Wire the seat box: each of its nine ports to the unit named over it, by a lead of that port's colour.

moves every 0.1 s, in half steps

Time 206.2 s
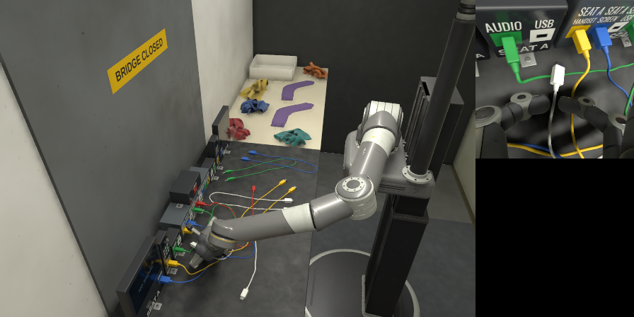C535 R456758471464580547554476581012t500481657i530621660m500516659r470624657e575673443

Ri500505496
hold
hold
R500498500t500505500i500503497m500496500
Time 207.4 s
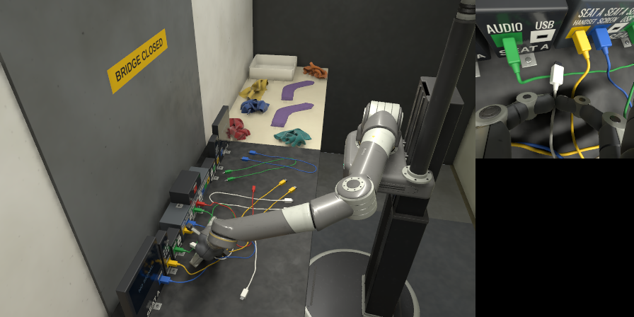C535 R456757471464581547554476581000t500487659i530622660m500510661r470625657e575673443

Rt500504497i500502498m500493496r500498502
Rt500508495i500498502m500487492r500493506
Rt500510494i500494505m500484491
Ri500492506r500492506
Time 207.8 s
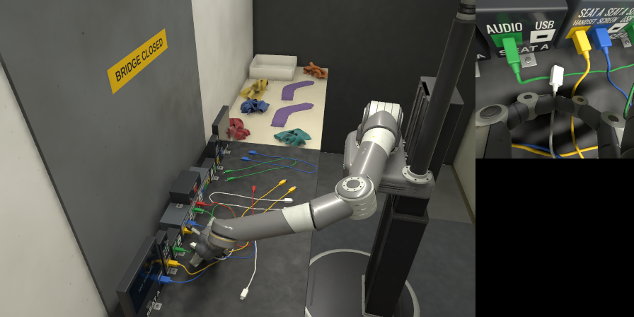C535 R456757471464581547554476581000t500489658i530618663m500507660r470619662e575673443

Ri500491506m500487492r500492506
R501498499i500493505r500492506
R504496496500498500500i500492505r500492505
R509492492500496500500i500492505r500492505
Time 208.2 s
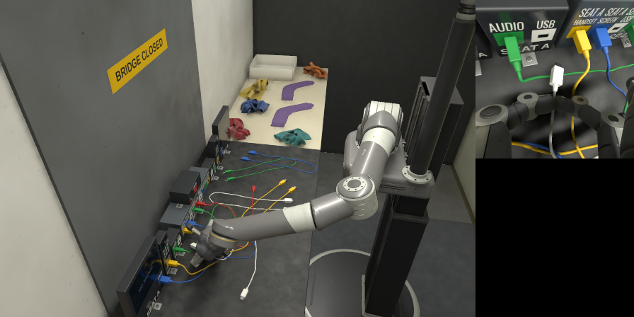C535 R456757471464581547553476581000t500489658i530609669m500507660r470611668e576672442

R516490485500494503500r500492505
R523490481500492503500i500494503r500492505
R525496477500488503500r500492505
R523504478501488504500i500496502r500493503
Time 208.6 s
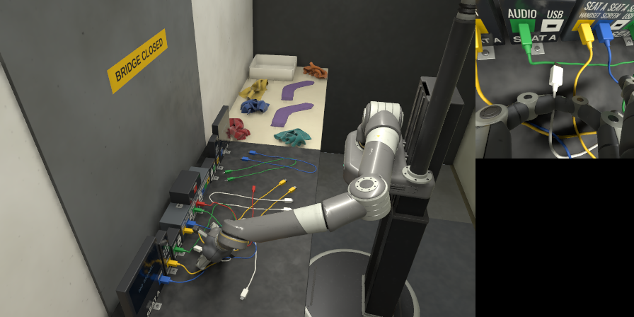C535 R461756466458580544547478585000t500489658i530601674m500507660r470600674e583670439

R517510483i500496502
R510512490501496501500i500496502r500497501
R504510496500498500500r500498501
Ri500497501
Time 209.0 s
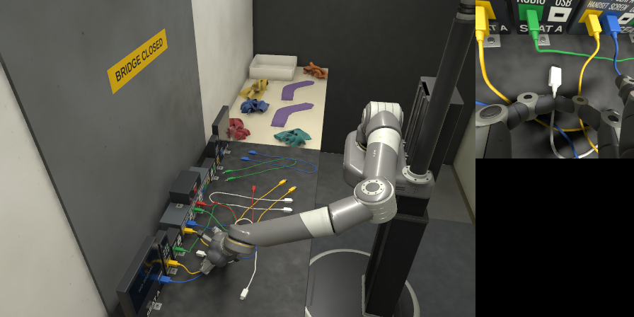C535 R463758464456579543545477587000t500489658i530597676m500507660r470596676e587671437

R500500500
hold
Ri500499500
hold
Rm500488492
Rt500503497i500508496m500494495r500508496
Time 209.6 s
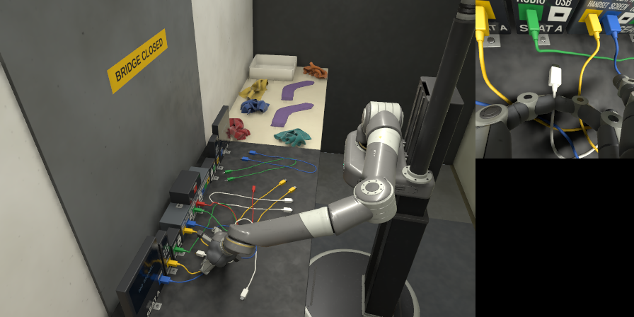C535 R463758464457579543545478586000t500489658i530594676m500507660r470595676e587671438

Rt500493500i500517491m500506499r500519489
Rt500486502i500526484m500515501r500522486
Rt500486501i500518489m500515501r500519487
Rt500488500i500514490m500512501r500513491
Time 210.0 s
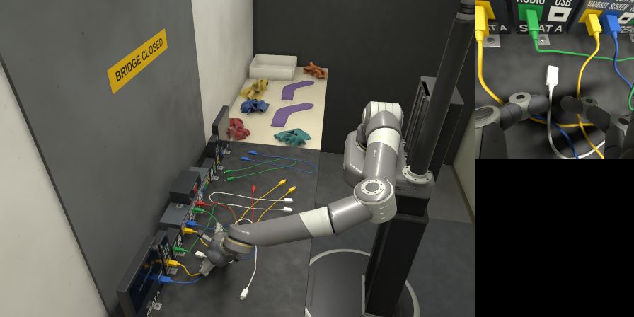C535 R463758464457579543545478586020t500478658i530619662m500521660r470618662e587671438

Rt500491499i500508494m500505500r500508494
Rt500493499r500505496
hold
Rt500498500
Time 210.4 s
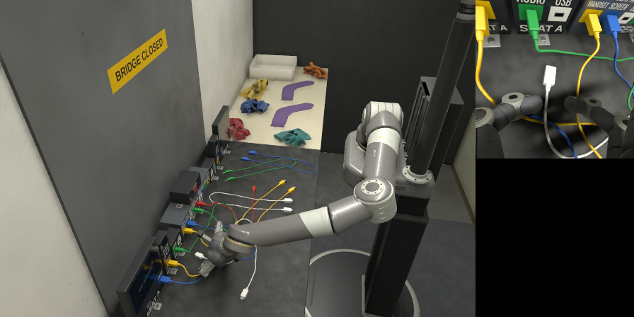C535 R463758464457579543545478586030t500470657i530623658m500523660r470625657e587671438

Ri500502498
Rt500501501
Rt500502501
R497500500499500501500t500502501
R496498501497500506500t500503501
R493494504496500507500
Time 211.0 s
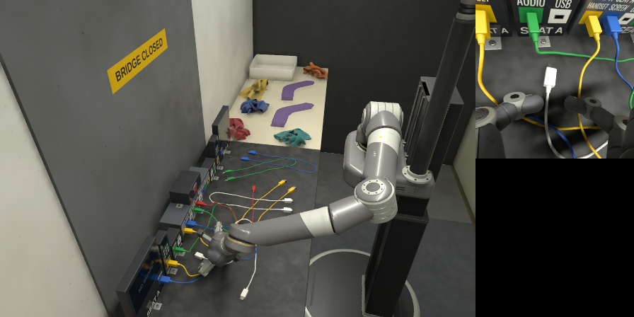C535 R462757464455579542545480587027t500473658i530623659m500523660r470625657e587671437

R490490504494500508500t500502500
R486488505494500511500
R487490507493500513500
R490492507494500508500
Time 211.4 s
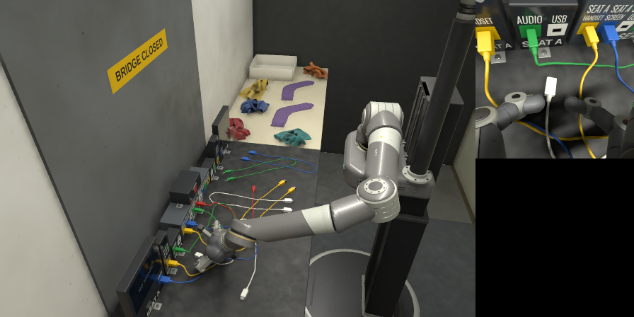C535 R459755465449577538547488588026t500474658i530623659m500523660r470625657e588670437

R493494504497500506500
R496498501
hold
hold
R496504498499510499500i500502498m500498499r500499500
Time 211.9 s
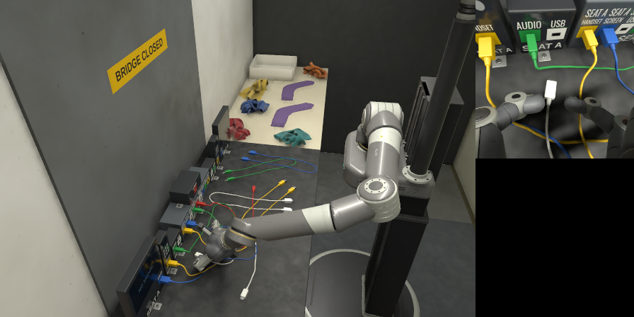C535 R458755465447576537547490588026t500474658i530623659m500523660r470625657e588670437

R492508497497520500500t500503498i500499500m500494497r500497503
R493512498497518500500t500501499i500502498m500498499r500499500
R497514500499512499500t500504498i500500499m500494498r500496504
R497510500t500500501i500503497m500502502r500501499
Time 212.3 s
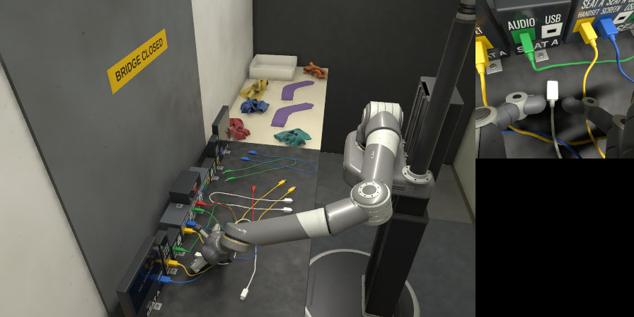C535 R457757465453577542558491581021t500476657i530620661m500520658r470621660e584675439

R497508500i500503497r500505496
R499504501499500501500i500507494r500505496
Ri500507494r500502498
Ri500505496
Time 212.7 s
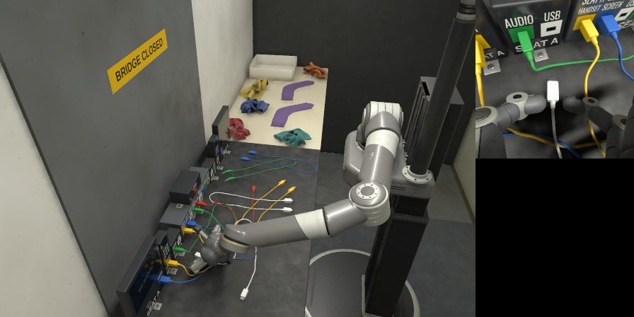C535 R457758465453577542558491581022t500476658i530622660m500521660r470625657e584676439

Ri500503497
Rt500505500m500496500
R500500500m500495500
Rt500505500m500495500
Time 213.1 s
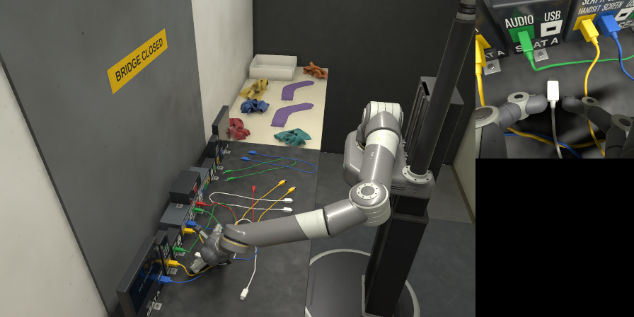C535 R457758465453577542558491581017t500479658i530625657m500519660r470623659e584676439

Rt500504500m500495500
Rt500503500m500495500
Rt500498500m500499500
Rt500504497i500497503m500491495r500500499
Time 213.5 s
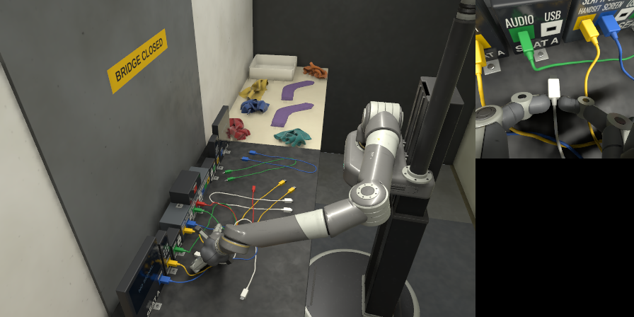C535 R457758465453577542558491581010t500481658i530625657m500515661r470623659e584676439

Rt500510494i500493506m500483490r500497503
Rt500513493m500480488r500493506
Rt500514492i500492506m500479487r500491507
Rt500515491i500492506r500490508
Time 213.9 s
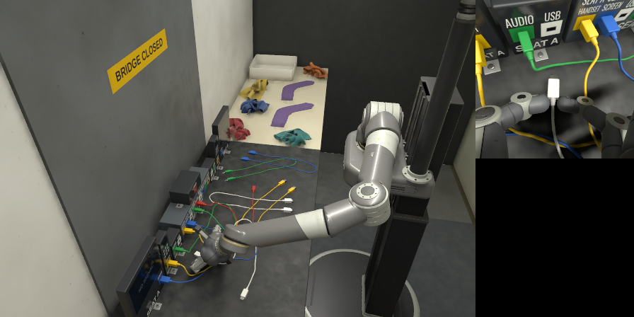C535 R457758465453577542558491581009t500481659i530618663m500513659r470620661e584676439

Rt500516491i500492506m500478487
Ri500492505
Ri500492505r500490507
Ri500492505
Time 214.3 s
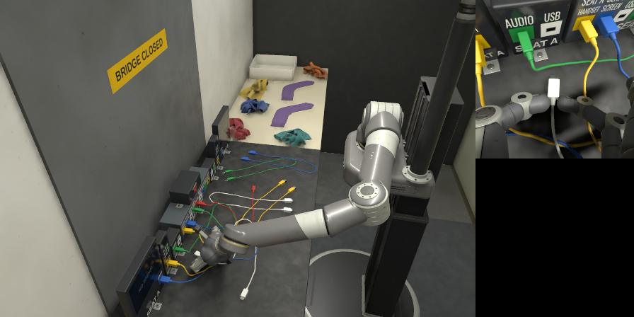C535 R457758465453577543558490581009t500481659i530608669m500513660r470617664e584676439

Ri500492505
Rt500515490i500492504
hold
hold
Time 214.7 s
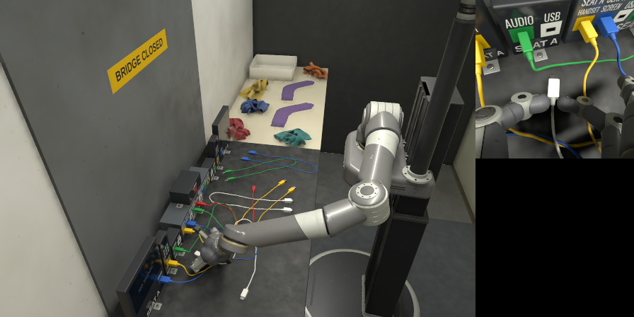C535 R457758465454577543558490581009t500481659i530597675m500513660r470616665e584676439

Ri500496502
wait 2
R501500499
R503494500
R507488499497494503500
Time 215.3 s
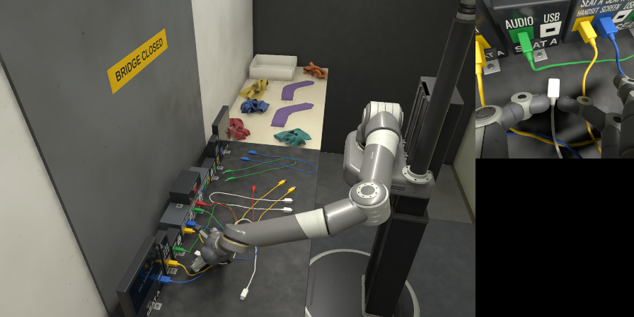C535 R457757465453577543558490581009t500481659i530595677m500513660r470613666e584675439

R511480500498488504500t500516489m500479487r500492505e531486487
R510472505501482507500r500492505e540478484
R505470511503476509500r500493504
R497472517503474509500r500494503
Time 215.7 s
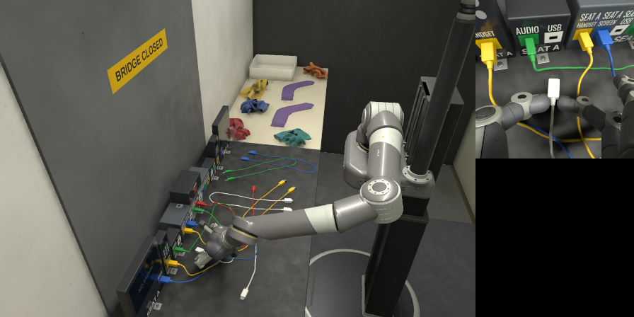C535 R459752466445575536546492588009t500481659i530595677m500513660r470604672e591669436

R487474524503472509500
R477486525503472509500r500496502
R471496528503476506500r500496502
R470500526503482506500
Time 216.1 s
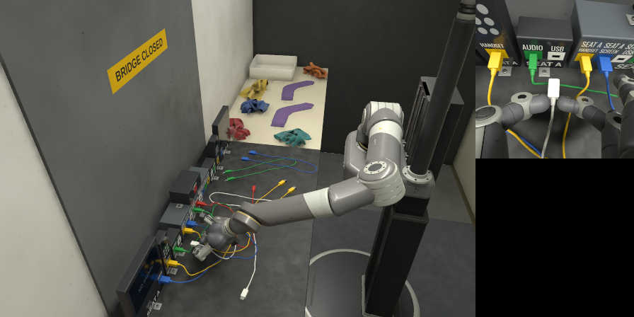C535 R454749471434571525528492596009t500481659i530595677m500513660r470599675e585653438

R473502518501488504500
R484502509
Rt500516490m500477486r500498501
hold
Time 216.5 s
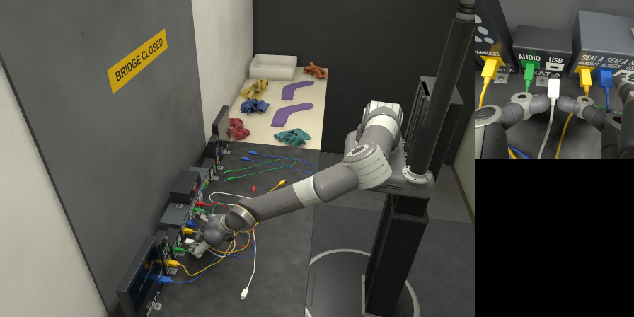C535 R450749473432570522523492597009t500481659i530595677m500513660r470597676e578645442

hold
hold
hold
Ri500509495r500508495
Ri500513493r500513493
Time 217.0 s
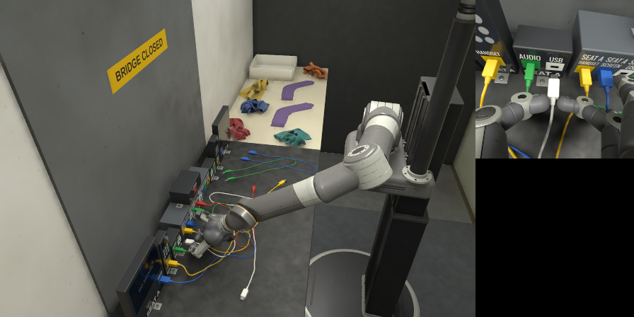C535 R450749473432570522523492597009t500481659i530595677m500513660r470596676e578645442

Ri500513493r500513492
Ri500513492r500513492
Ri500513491r500513491
Ri500512491r500512491
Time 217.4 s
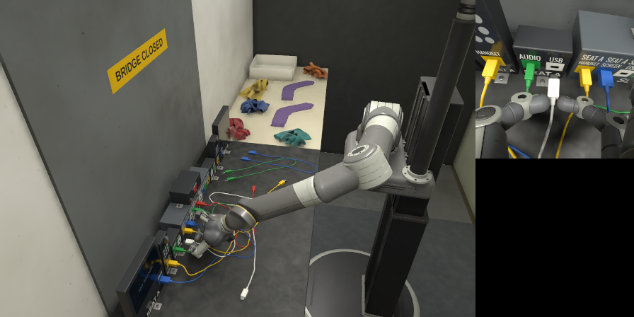C535 R450749473432570522523492597009t500481659i530613666m500513660r470614665e578645442

Ri500512491r500512490
Ri500509493
hold
hold
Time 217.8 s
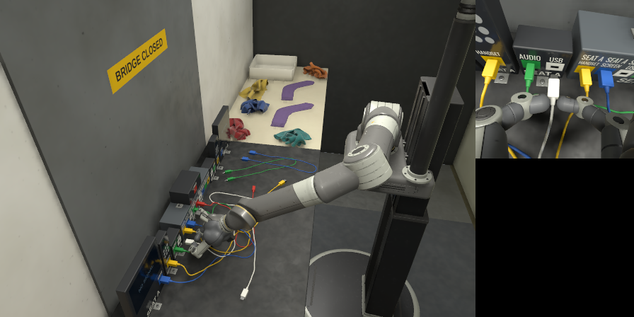C535 R450749473432570522523492597009t500481659i530625657m500513660r470625656e578645442

R494502503496500498500
R489502505492500497500
R484498507490500498500e460462530
R486498505492500500500e470476523
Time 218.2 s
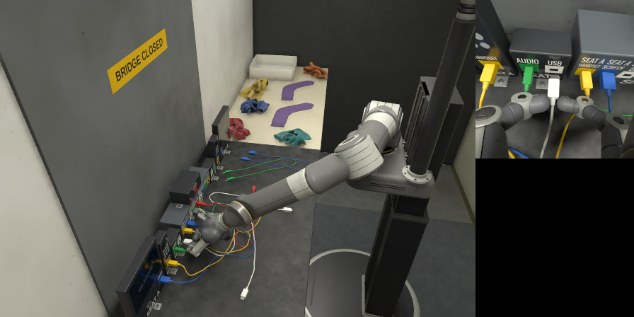C535 R448749474433572519523496597009t500481659i530626656m500513660r470626656e572639446

R490500501
R494500500e497506500
hold
hold
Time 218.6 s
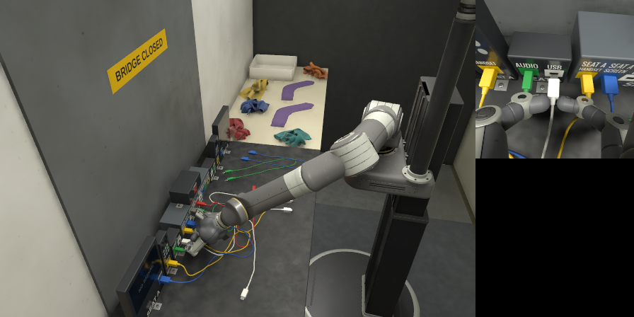C535 R447749474433572517523498597009t500481659i530626656m500513660r470626656e570639447

hold
hold
R499498501e504506496
Re507512493
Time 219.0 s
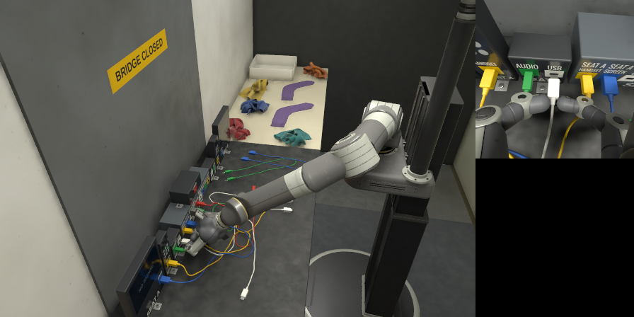C535 R446749474433572517523498597009t500481659i530626656m500513660r470626656e570640447

R497498503e509514492
R494498503e504518493
R494500500
R493500501
